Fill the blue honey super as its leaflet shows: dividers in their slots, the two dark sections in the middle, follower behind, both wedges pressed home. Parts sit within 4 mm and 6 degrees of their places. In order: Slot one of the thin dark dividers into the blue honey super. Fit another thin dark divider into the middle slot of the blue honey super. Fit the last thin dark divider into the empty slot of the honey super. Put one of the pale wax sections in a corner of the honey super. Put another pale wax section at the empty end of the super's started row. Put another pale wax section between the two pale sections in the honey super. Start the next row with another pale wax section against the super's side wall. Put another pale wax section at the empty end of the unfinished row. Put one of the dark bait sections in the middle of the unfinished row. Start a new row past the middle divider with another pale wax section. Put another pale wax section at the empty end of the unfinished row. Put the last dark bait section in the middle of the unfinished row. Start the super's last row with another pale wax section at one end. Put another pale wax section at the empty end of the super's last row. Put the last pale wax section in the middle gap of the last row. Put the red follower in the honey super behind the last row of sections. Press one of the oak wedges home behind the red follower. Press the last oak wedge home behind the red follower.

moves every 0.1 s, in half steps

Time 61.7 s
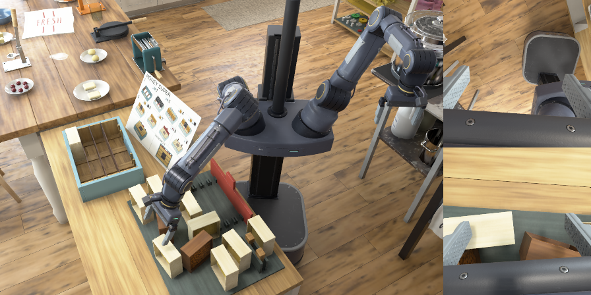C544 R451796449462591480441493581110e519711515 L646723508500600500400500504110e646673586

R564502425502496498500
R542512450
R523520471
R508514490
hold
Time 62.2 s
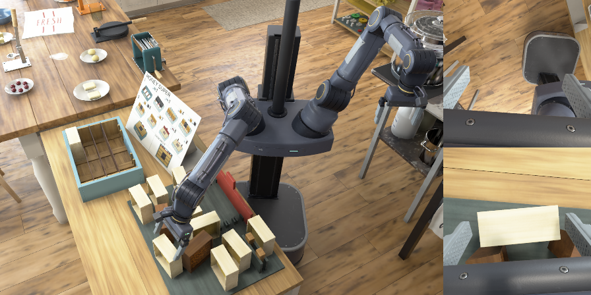C544 R458799439463591481440493580110e522719511 L646723508500600500400500504110e646673586

hold
R498500502500498500500
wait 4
R498498502
R496498503
hold
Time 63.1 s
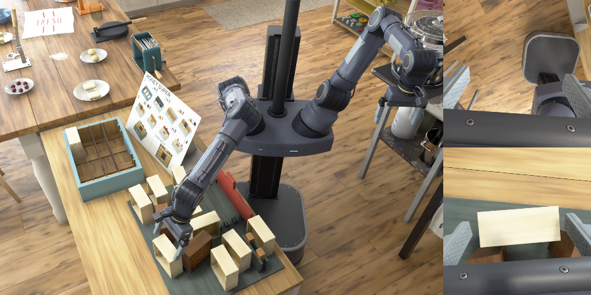C544 R458800439463591481440493579110e522719511 L646723508500600500400500504110e646673586

hold
hold
R498506502
R498514502
R498520502
R499518504
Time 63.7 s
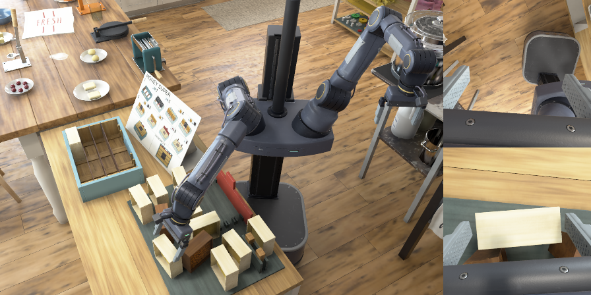C544 R458802439464591481440493579110e521721511 L646723508500600500400500504110e646673586

R497512507
R495506507498500498500
R495506505493500495500
R497512505490500492500
R499514504493500493500
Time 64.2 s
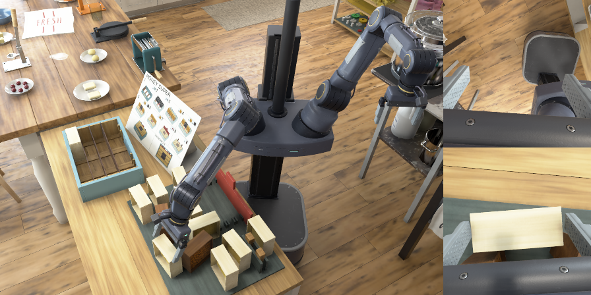C544 R457805440466591477439497580110e520720511 L646723508500600500400500504110e646673586

R500512502495500497500
R502506500
hold
hold
R498498502500500500488
hold
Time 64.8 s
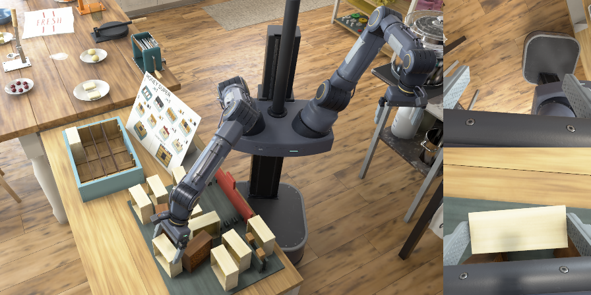C544 R457807440467591475439500580110e519720511 L646723508500600500400500504110e646673586

hold
hold
hold
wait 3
R494468503
R480440504
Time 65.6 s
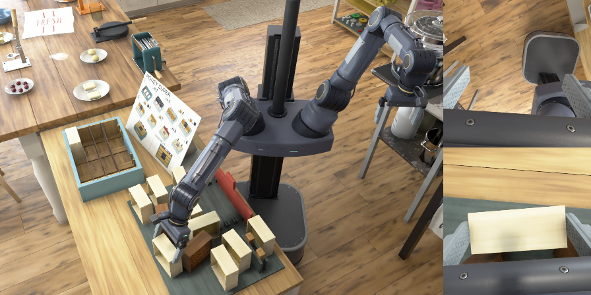C544 R457807440467591476439500580107e519719512 L646723508500600500400500504110e646673586

R447430501500502498500
R415442501502504498500e441504501
R395452503502504498500
R391454504500504500500
R392454512500504500500
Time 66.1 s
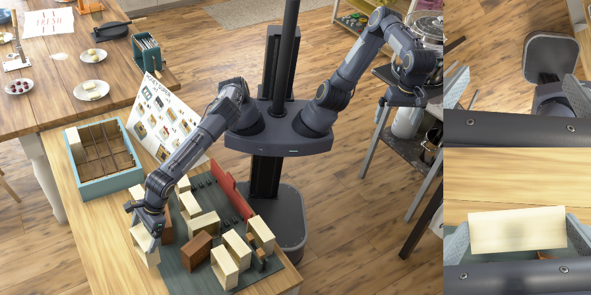C544 R437791440468592477442500581107e504718513 L646723508500600500400500504110e646673586

R394456519500504498500
R397460535500504498500
R401468549500506498500
R412476565
R417480580500506500500
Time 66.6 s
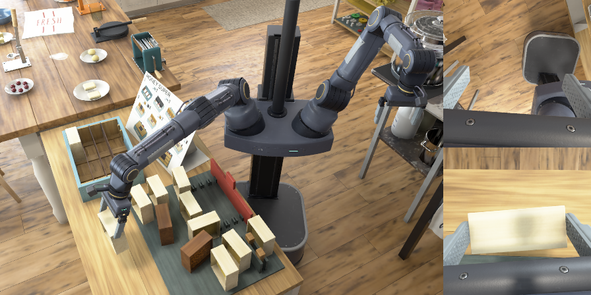C544 R411782450468592479445500583107e485720518 L646723508500600500400500504110e646673586

R429488592502506500500e474472525
R435492599502506500500e478470526
R441498602502506498500e479468530
R446498603502506498500e476468533
R446498605502506498500e474474533
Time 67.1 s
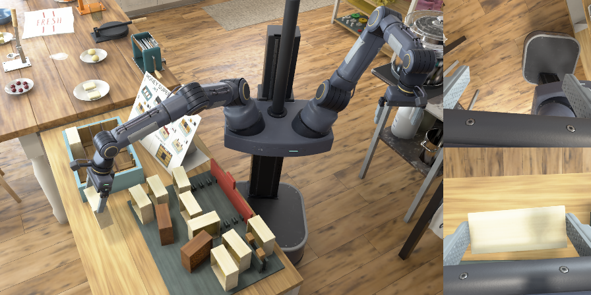C544 R395781475469593481449500586107e479711526 L646722508500600500400500504110e646673586

R444498606502506500500
R443498602502506500500
R445498600502506498500
R444498604502506498500
R446498603
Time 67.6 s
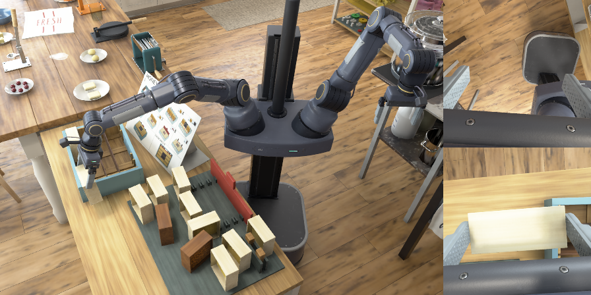C544 R380781501469594484454500589107e470707536 L646722508500600500400500504110e646673586

R445498601500504498500
R444496604502506498500
R449496597502506500500e461510530
R457500585502504500500
R470510558500504500500
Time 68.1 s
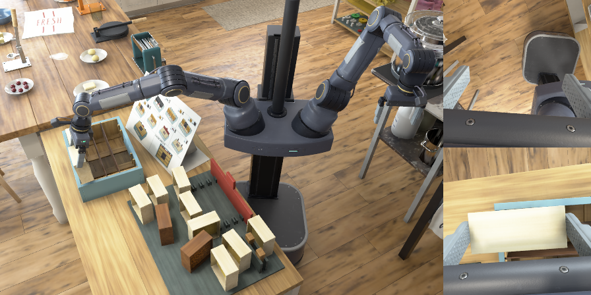C544 R367781526470594486457499590107e460708545 L646722508500600500400500504110e646673586

R484518533
R494514513
hold
R502498502
hold
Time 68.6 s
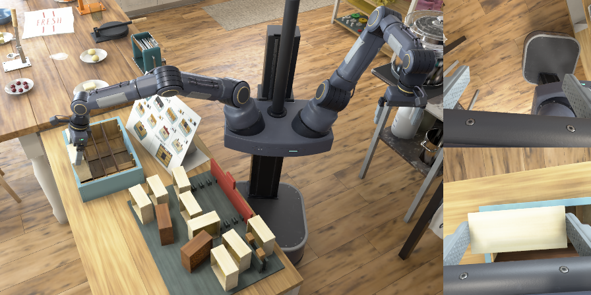C544 R364784530470594487458500591107e458710546 L646723508500600500400500504110e646673585

hold
R502502502
R502506502
R500510500
R498508500
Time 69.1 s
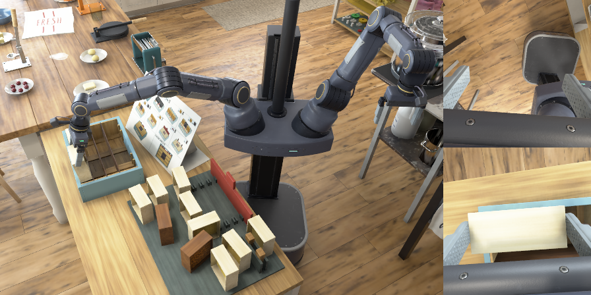C544 R364785530470594487458500591107e457710546 L646722508500600500400500504110e646673586

R500508502
R503508504498500502500
R505506503
R504502501
R502500502500500502500
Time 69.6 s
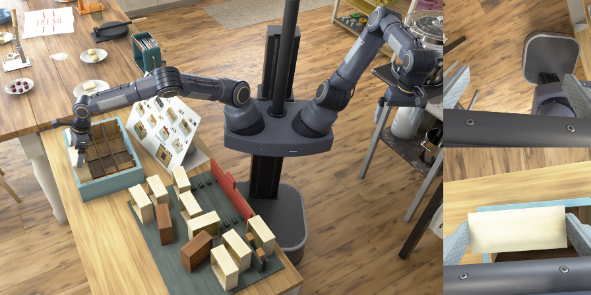C544 R365788530469594486458500591107e457710546 L646722508500600500400500504110e646673586

hold
hold
R505510503497500505500
R509526504496500509500
R513544502496500509500
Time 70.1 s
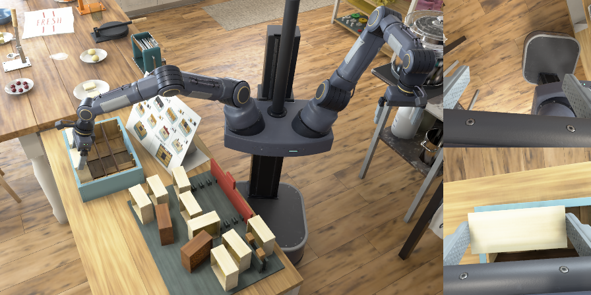C544 R366792530465592484458500591107e459709546 L646722508500600500400500504110e646673586

R510550500497500507500
R506558501499500504500
R502560502
R502552502
R502536502498500500510
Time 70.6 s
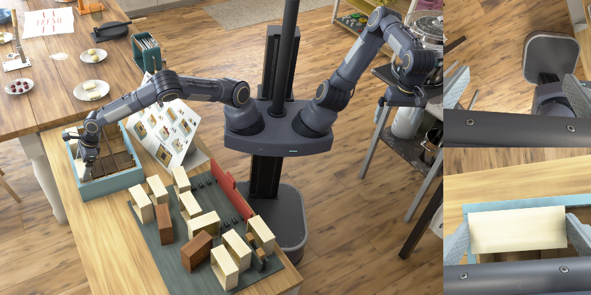C544 R366806530463591484458499591107e457713545 L646722508500600500400500504110e646673586

R502520502
hold
hold
hold
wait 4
R505496503
